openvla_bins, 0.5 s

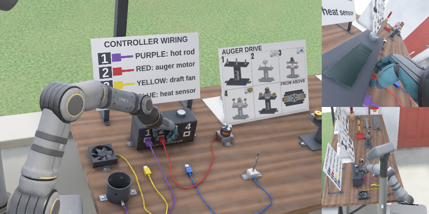R 6 106 1452, -16 67 72, 97 -5 25, 28, tips 13 19 105, 17 60 105, 3 60 105. Base. Camera 976, 11 -81 -57

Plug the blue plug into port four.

160 144 96 128 128 128 88 128 128 128 128 128 128 128 128 128 128 128 128
